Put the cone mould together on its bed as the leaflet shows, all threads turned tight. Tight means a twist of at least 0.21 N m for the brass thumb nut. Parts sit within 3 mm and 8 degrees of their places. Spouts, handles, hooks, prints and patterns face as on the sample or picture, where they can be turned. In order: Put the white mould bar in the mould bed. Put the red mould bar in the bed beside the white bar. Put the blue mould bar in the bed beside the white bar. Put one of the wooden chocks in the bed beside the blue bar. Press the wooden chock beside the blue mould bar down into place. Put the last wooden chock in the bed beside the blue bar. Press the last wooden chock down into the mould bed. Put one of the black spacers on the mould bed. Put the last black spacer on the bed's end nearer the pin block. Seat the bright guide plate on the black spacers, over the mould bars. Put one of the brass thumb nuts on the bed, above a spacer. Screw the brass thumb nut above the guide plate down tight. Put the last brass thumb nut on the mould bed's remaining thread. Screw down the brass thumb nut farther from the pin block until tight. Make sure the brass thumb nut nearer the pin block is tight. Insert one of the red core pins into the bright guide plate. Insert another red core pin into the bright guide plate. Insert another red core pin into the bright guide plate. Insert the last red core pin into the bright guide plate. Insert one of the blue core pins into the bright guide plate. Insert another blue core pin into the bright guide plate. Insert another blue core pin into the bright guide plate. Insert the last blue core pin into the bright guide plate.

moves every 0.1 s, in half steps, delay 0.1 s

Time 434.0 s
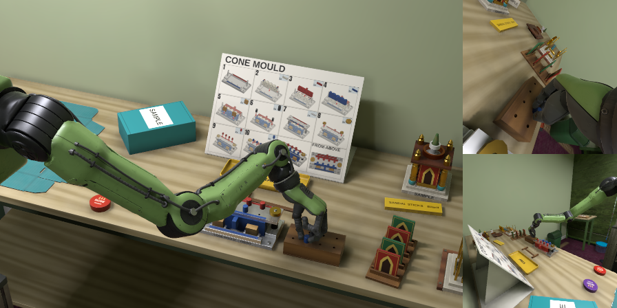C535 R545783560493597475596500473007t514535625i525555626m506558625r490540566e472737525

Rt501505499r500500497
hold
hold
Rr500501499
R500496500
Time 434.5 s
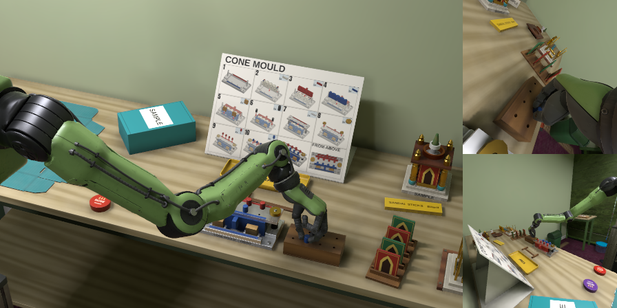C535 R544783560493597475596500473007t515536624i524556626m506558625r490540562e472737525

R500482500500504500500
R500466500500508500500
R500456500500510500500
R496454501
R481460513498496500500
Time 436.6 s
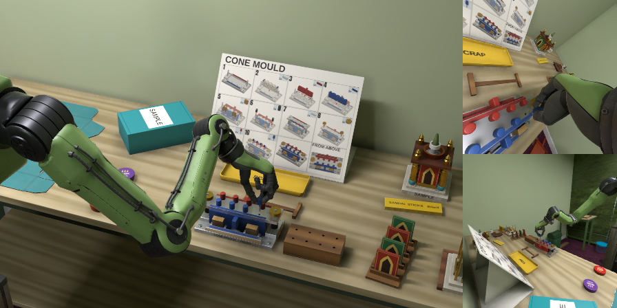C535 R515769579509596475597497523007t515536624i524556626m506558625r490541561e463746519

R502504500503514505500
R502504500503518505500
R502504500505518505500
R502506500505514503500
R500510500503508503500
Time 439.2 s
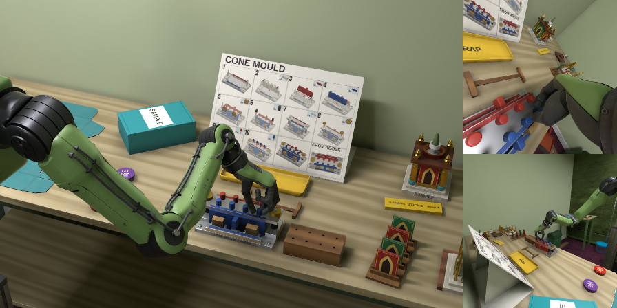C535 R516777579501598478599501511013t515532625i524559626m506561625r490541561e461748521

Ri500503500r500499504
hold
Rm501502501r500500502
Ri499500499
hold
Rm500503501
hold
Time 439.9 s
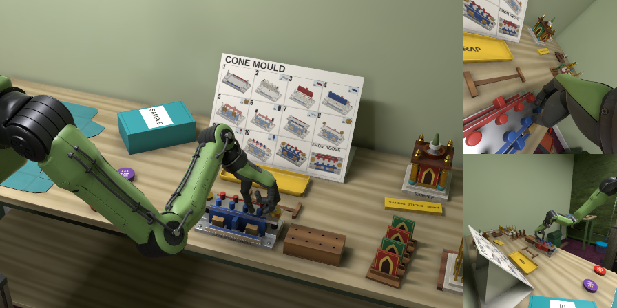C535 R516777579501598478599501511018t515530625i523564625m507563625r490540566e461748521

hold
R500482502500500498500
R500462502500502498500
R498444500499504496500m500499500
R498434500499506496500
R500428500499504496500m500498500
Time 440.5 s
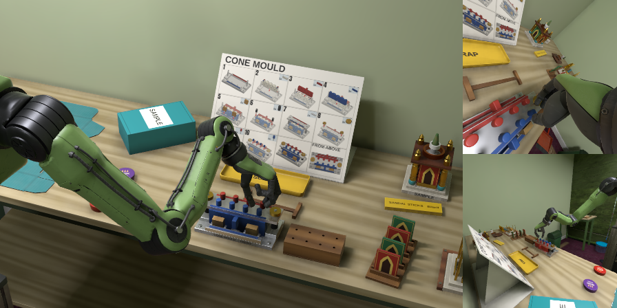C535 R516770579503597478600500510019t515530625i523564625m506566626r490540566e463746522

R500430500500500494500
R498440499501494489500
R498448499501488487500
R496458499501488487500
R498470499500492492500
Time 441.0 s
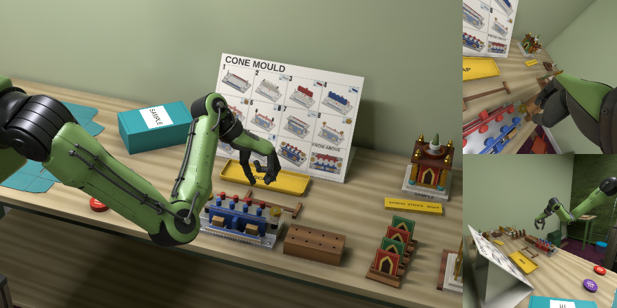C535 R516753579511597479599492513019t515530625i523564625m506564626r490540566e468741523

R500484500501496496500
hold
R500500500
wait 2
Rt500495501i500506502m500496497
Rt499483502i498520503m499485485
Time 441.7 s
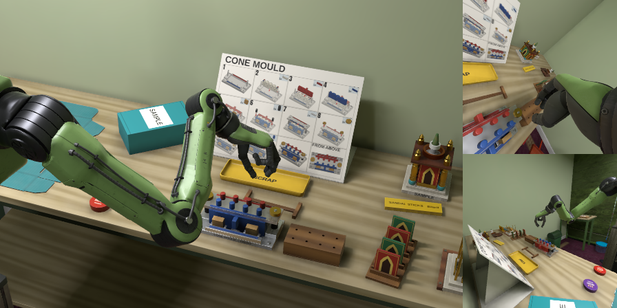C535 R515748579516597480598487516019t515530625i523564625m506564626r490540566e469740521

Rt500468501i496532501m499481468
Rt500464498i496534497m499486458
Rt501474496i494522495m501494468
Rm501499485
Rm501499494
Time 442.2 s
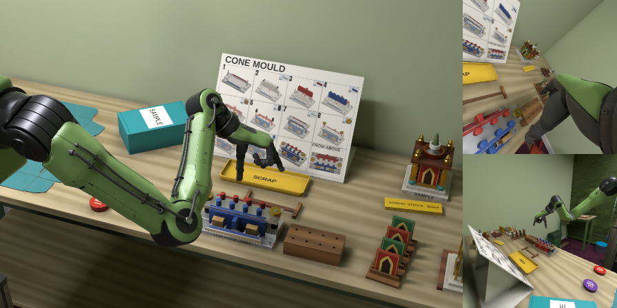C535 R516749579516597480598487516065t515493624i519603625m505543582r490540566e469740521

Rm500501496
Rt500499500
hold
hold
hold
R495512497506504499500t500504501i499497500
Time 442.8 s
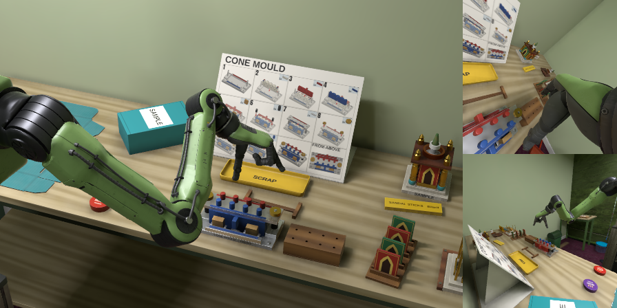C535 R516749579516597480598487516070t515488623i516601625m506544574r490540566e469740521

R491524496512508497500t500512501i499496500
R484534492516512498500t500513501
R478540487518518500500t500504500
R473544484521522501500t500503499
R471544484521524503500t500502500i500504498
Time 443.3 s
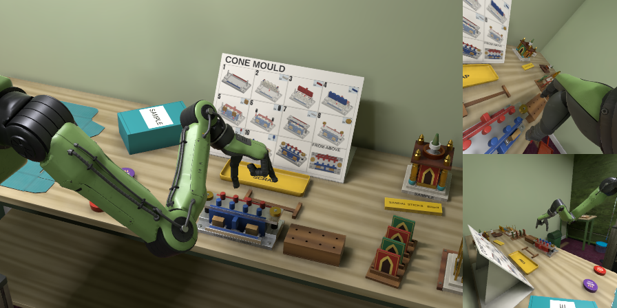C535 R512756577516598489599485506054t515500624i515593627m506544574r490540566e466743515

R471544483522524505500t500505500i500504499
R469542483520526505500t501520500i501486501m500500498r500500498
R469540483520526505500t499500500i500504498m501500500r500500501
R471538484517524504500t500495500m500500501r500500501
R476532485516520504500m500500501
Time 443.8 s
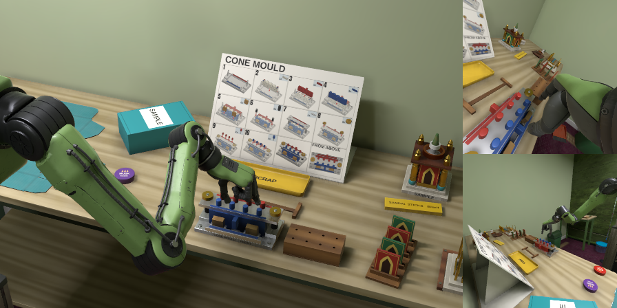C535 R504767573512599505597489480037t516512625i516584629m506544573r490540565e461746507

R479526489513518503500
R484518492509514502500i500505498
R488512493505508503500i500506498
R493506498502504501500t500519500i500490501m500500498r500500498
Rt502538496i502470500m500500497r500500497
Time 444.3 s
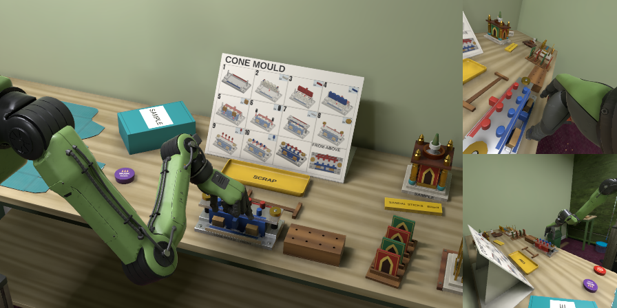C535 R499774571511598514593495465052t515501625i515593627m506544574r490540566e457748502

R500500500t503549489i503455494m500500497r500500497
Rt499483500i499518497m500500502r500500502
Rt499473503i499522498m500500502r500500502
R500500500t498486504i498510499m500500502r500500502
Rt500499499i500496497m500500501
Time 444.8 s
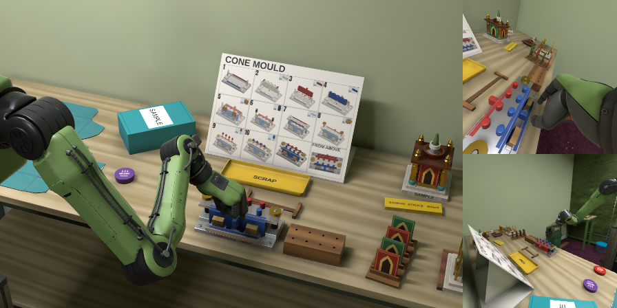C535 R499774570511598515593495464031t515517625i515581628m506544574r490540565e457748502

Rt500494499i500506499
Rt500483499i500518499
Ri500514500
Rt500492500
Ri500502500
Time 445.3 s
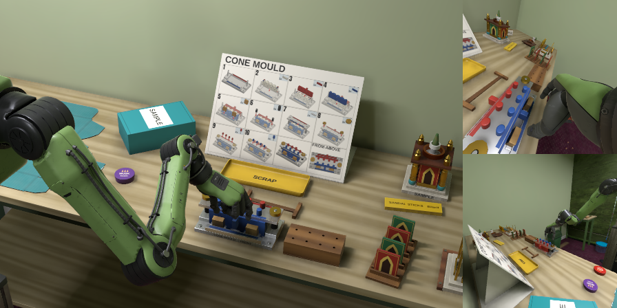C535 R499774570511598515593495464048t515504624i515590625m506544574r490540566e457748502

hold
hold
R500514500499500502500
R500532502497498505500
R502544501498498507500
R502546501500498506500
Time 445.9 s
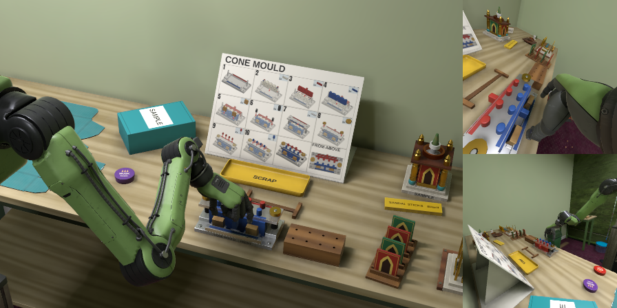C535 R499777571509599514594497465052t515501624i515592625m506544574r490540566e455749502

R500538502503498503500
R499528502508498500500
R500518502508500498500
R503506505506500499500
R504500509504500499500
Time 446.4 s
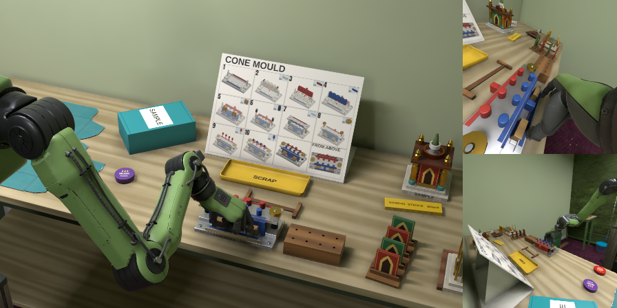C535 R499787571506598517594500466052t515501624i515592625m506544574r490540566e452751500

R502500510504500499500
R501500506
hold
hold
R501498506502500500500t502500500
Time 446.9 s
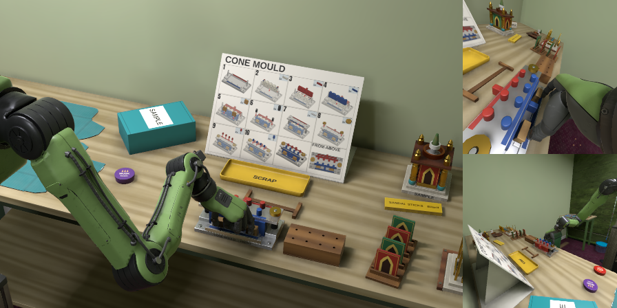C535 R500787572506598520594501466052t514501624i515593625m506544574r490540566e452751501

R502498510
R502498508502500500500
Rt503500500
hold
Ri502499500
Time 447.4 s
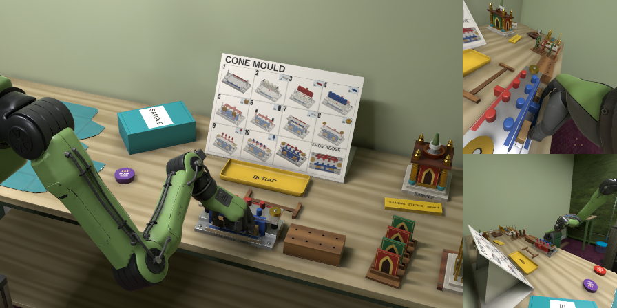C535 R500786573506598521594501466052t513502624i514593625m506544574r490540566e452751501

R500500502t504499500
R499498496498500500500i502499501
R495492489494500500500
R496476491492500500500
R497460495493502498500t500500501i499500500
R497444497497502495500t498500500
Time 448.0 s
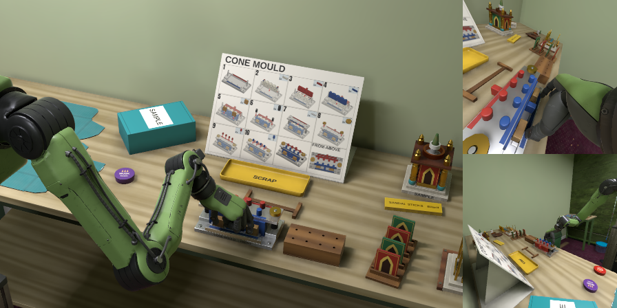C535 R499784572507598517594500466052t517501624i516592626m506544574r490540566e453750501

R497436497498500490500
R497432497500498490500
R498438499501496489500
R498450499500498492500
R500464498500498494500
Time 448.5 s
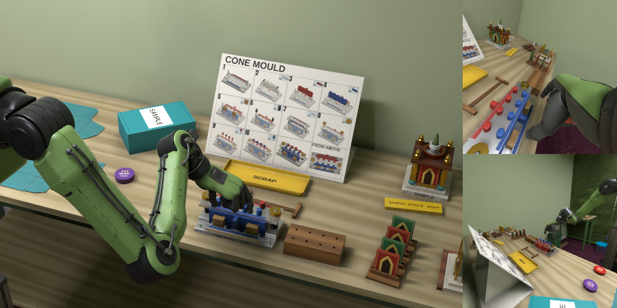C535 R499768571515598516594491466052t515501624i515592626m506544574r490540566e459746501

R500482500
R500494498
R500500500500500500500
R500500500
hold
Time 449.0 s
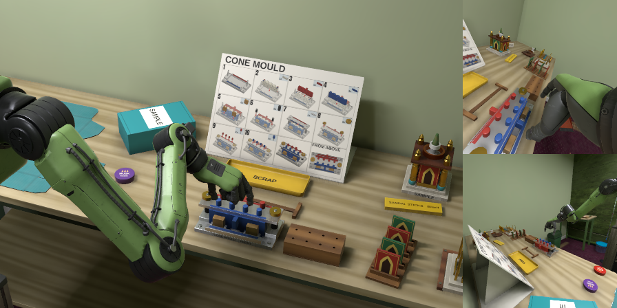C535 R499763571518597517594488467052t515501624i515592626m506544574r490540566e461744501

hold
hold
hold
hold
hold
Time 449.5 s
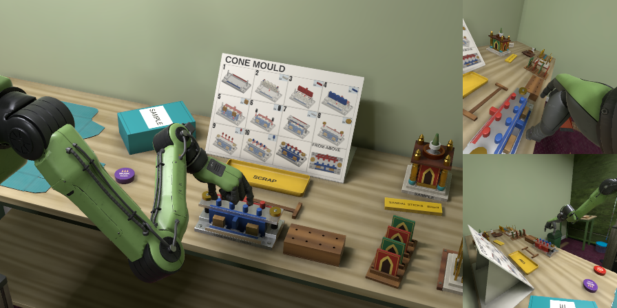C535 R499763571518597517594488467052t515501624i515592626m506544574r490540566e461744501

done
